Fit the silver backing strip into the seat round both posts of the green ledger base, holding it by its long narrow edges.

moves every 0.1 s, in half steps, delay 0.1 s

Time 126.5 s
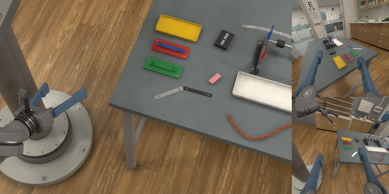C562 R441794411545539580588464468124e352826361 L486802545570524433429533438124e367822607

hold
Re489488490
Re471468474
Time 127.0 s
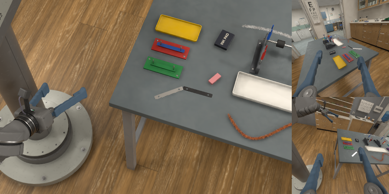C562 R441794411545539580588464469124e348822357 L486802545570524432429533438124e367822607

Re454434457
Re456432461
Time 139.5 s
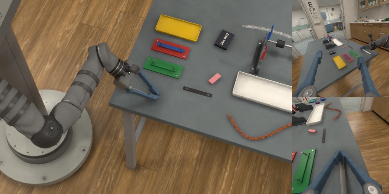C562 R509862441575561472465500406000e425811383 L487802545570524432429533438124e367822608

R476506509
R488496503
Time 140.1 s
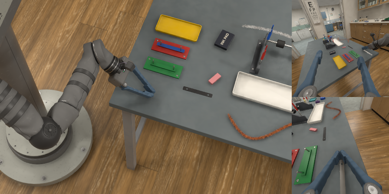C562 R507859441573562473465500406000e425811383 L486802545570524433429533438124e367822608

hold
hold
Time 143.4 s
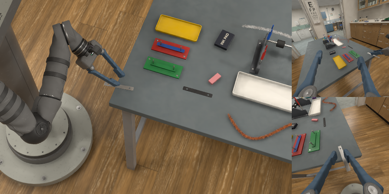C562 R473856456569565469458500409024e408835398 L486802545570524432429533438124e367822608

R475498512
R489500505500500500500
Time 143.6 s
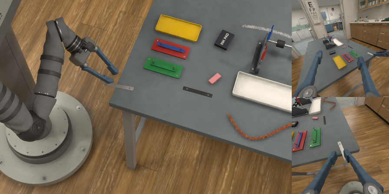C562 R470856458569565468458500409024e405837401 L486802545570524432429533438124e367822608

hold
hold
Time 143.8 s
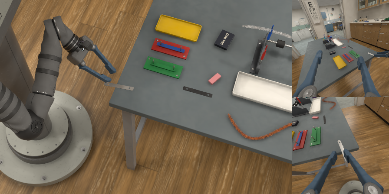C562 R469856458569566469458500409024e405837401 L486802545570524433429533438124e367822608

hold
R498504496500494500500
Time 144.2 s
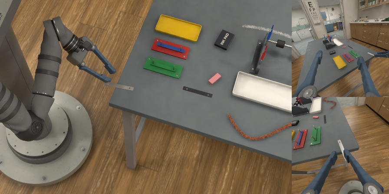C562 R469857457571565472463500407024e407835397 L486802545570524432429533438124e367822608

R494520481501468502500
R494526481501472502500
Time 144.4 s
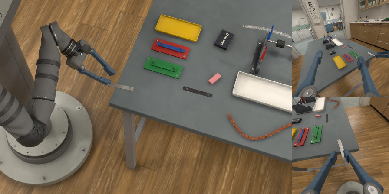C562 R469859456573565478470500404024e411829388 L486802545570524432429533438124e367822608

R496528486499480503500
R498524495
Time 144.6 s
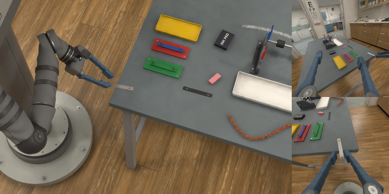C562 R468861454574565483477500403024e412824382 L486802545570524432429533438124e367822608

R499518498501496502500
hold
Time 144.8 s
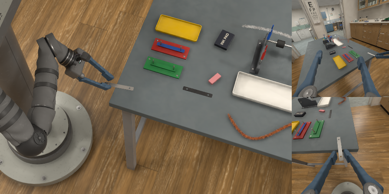C562 R468863454574566484479500402024e412823381 L486802545570524433429533438124e367822608

R502504499
hold
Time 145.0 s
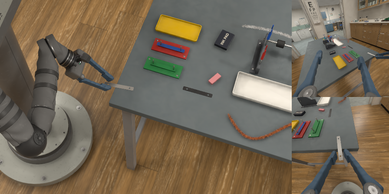C562 R468863454574566484479500402024e412823381 L486802545570524433429533438124e367822608

hold
hold
R500500500500500500476
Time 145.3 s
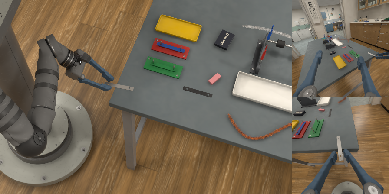C562 R468864454573566484479500402024e413823381 L486802545570524433429533438124e367822608

hold
hold
hold
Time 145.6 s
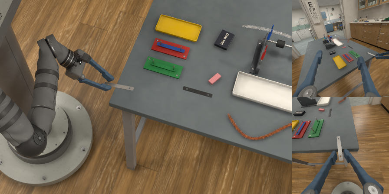C562 R468864454574566484479500402017e413823381 L486802545570524433429533438124e367822608

hold
hold
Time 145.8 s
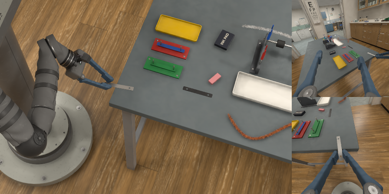C562 R468864454574566484479500402014e413823381 L486802545570524433429533438124e367822608

hold
R500494500
R500486500
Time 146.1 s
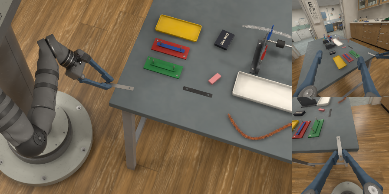C562 R468863454573566484479500402014e413823381 L486802545570524433429533438124e367822608

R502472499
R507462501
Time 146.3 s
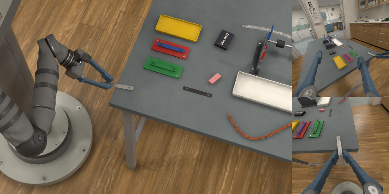C562 R468862454574566484479500402014e413823381 L486802545570524433429533438124e367822608

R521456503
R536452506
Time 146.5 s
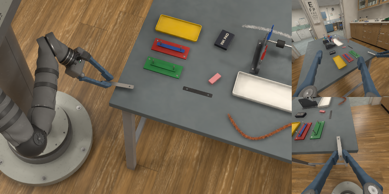C562 R469858454573566484479500402015e413822382 L486802545570524433429533438124e367822608

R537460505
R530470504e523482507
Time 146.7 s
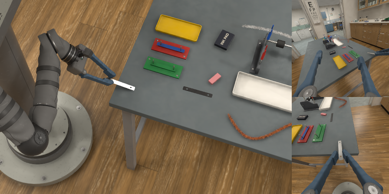C562 R473853454573566484479500402013e415821383 L486802545570524433429533438124e367822608

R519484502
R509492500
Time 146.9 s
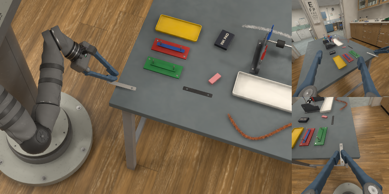C562 R475851455573566484479500402000e417820383 L486802545570524433429533438124e367822608

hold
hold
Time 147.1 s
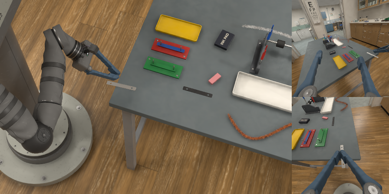C562 R476851455573566484479500402000e418820383 L486802545570524433429533438124e367822608

R500500500500500500524
hold
hold
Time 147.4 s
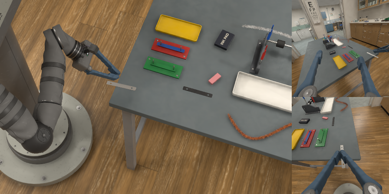C562 R476851455573566484479500402003e418820383 L486802545570524433429533438124e367822608

hold
hold
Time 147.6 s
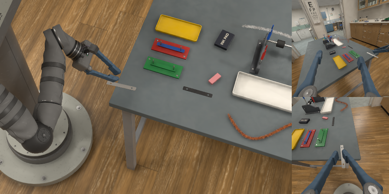C562 R476851455573566484479500402024e418820383 L486802545570524433429533438124e367822608

hold
R500502500
R494510501500502500500
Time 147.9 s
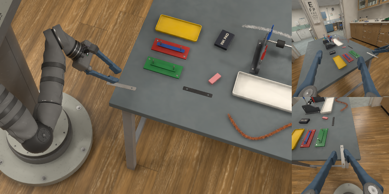C562 R476851455573566484479500402024e418820383 L486802545570524433429533438124e367822608

R487522500500504500500
R478540501500506500500
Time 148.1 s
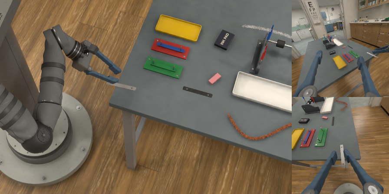C562 R475853455573566483478500402024e417821383 L486802545570524433429533438124e367822608

R473554499499508498500
R478550499
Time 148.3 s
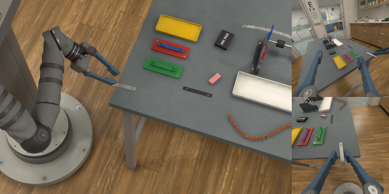C562 R472859455573566481475500403024e415823384 L486802545570524433429533438124e367822608

R487538500
R496524500
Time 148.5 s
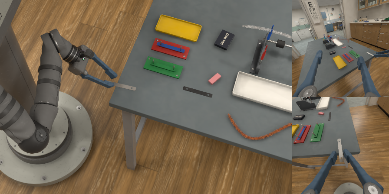C562 R471862455573565481474500403024e413824385 L486802545570524433429533438124e367822608

R498518501
hold
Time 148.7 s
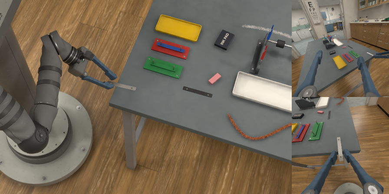C562 R471863455573565481475500403024e413825385 L486802545570524433429533438124e367822608

hold
hold
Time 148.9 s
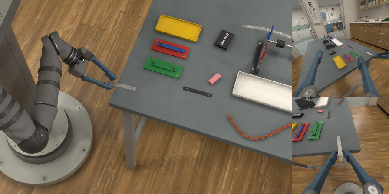C562 R471863455573565481475500403024e413825385 L486802545570524433429533438124e367822608

R500500500500500500476
hold
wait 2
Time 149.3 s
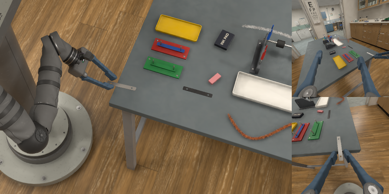C562 R471863455573565481475500403024e413825385 L486802545570524433429533438124e367822608

hold
hold
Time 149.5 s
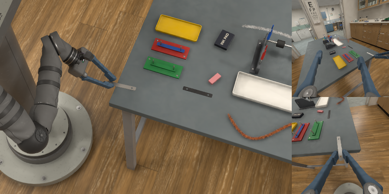C562 R471863455573565481475500403014e413825385 L486802545570524433429533438124e367822608

hold
R500494500
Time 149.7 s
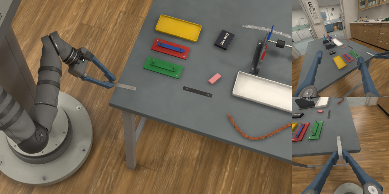C562 R471863455573565481475500403013e413825385 L486802545570524433429533438124e367822608

R500488500
R502474499
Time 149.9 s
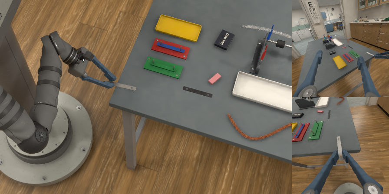C562 R471862455573565481475500403013e413825385 L486802545570524433429533438124e367822608

R507464501
R521454502
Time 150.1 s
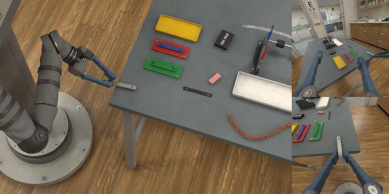C562 R471858455573566481475500403013e413825385 L486802545570524433429533438124e367822608

R535452504e526484508
R537458505
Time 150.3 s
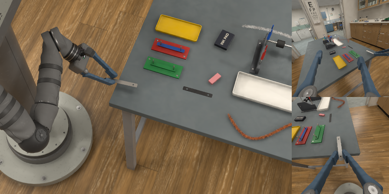C562 R475854455573565481475500403013e415824386 L486802545570524433429533438124e367822608

R533468505
R521482502
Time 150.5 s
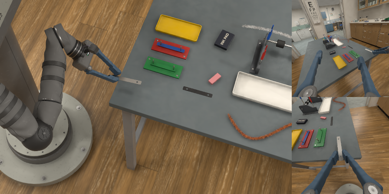C562 R477852456573566481474500403013e417822387 L486802545570524433429533438124e367822608

hold
hold
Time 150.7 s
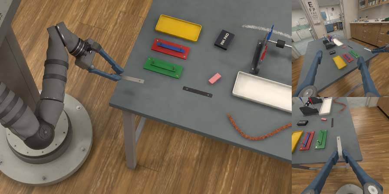C562 R478851456573565481475500403013e418821387 L486802545570524433429533438124e367822608

hold
R510494507
R525488515500502500500
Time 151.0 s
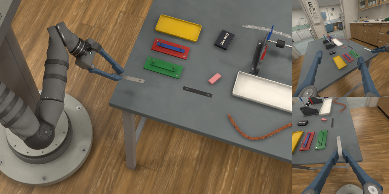C562 R478851456573565481475500403013e418821387 L486802545570524433429533438124e367822608

R549480530500504500500
R568478544500506500500
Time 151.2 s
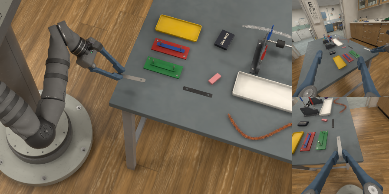C562 R481850457573565480474500403013e421821390 L486802545570524433429533438124e367822608

R581484553500506500500
R587490557502506499500
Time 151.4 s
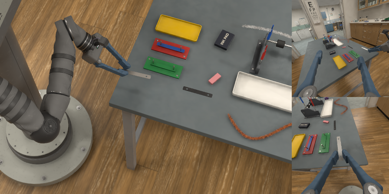C562 R488848461572565478472499404013e425819397 L486802545570524433429533438124e367822608

R590496558502506499500
R590498558502506499500
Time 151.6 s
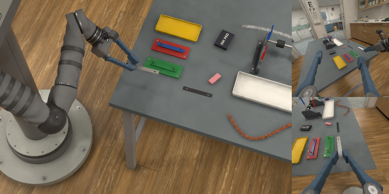C562 R496847466572566476469499405013e430817403 L486802545570524433429533438124e367822608

R575510549502506499500
R555522534
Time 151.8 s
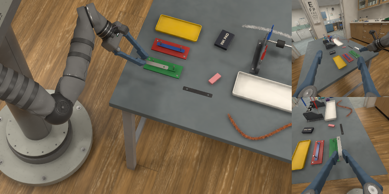C562 R506848472571566474466499406013e434814410 L486802545570524433429533438124e367822608

R531528519
R514528507
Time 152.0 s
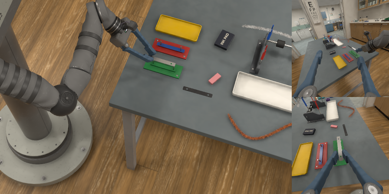C562 R509850474571566474466500406013e436813413 L486802545570524433429533438124e367822608

R503522503
R500516500500500500500
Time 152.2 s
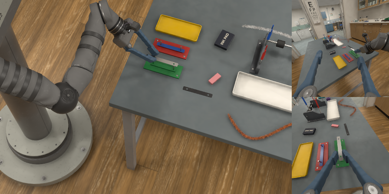C562 R510852475571565475466500406013e435813413 L486802545570524433429533438124e367822608

R500510500
hold
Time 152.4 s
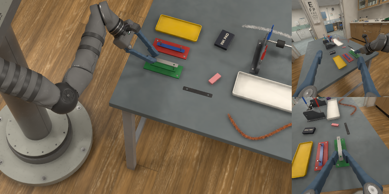C562 R510853475571566474466500406013e435813413 L486802545570524433429533438124e367822608

hold
hold
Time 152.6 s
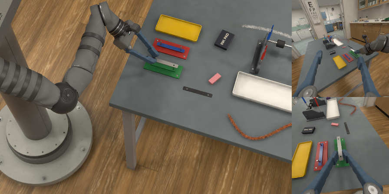C562 R510854475571566474466500406013e435813413 L486802545570524433429533438124e367822608

hold
R500502500
R500506500
R500508500
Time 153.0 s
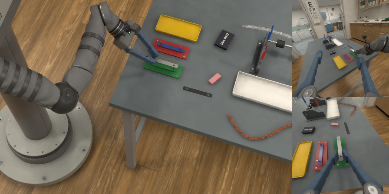C562 R510854475571566474466500406013e435813413 L486802545570524433429533438124e367822608

R500510500
R498508501
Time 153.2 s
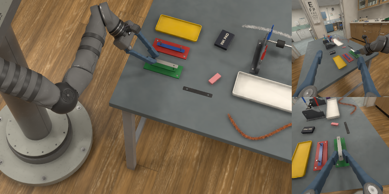C562 R510855475571565474466500406013e435813413 L486802545570524433429533438124e367822608

R500506500
hold
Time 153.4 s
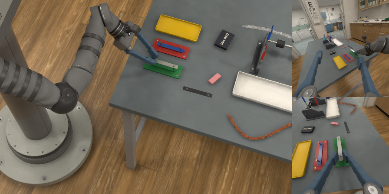C562 R510855475571565474466500406013e435813413 L486802545570524433429533438124e367822608

R500502500
hold
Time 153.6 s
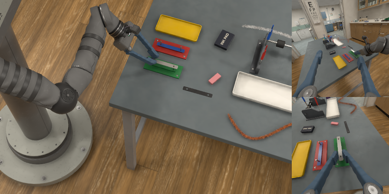C562 R510856475571566474466500406013e435813413 L486802545570524433429533438124e367822608

hold
R500506500
R500514500
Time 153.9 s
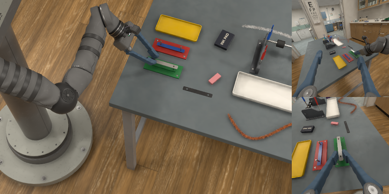C562 R510856475571566474466500406013e435813413 L486802545570524433429533438124e367822608

R500522500
R500524500
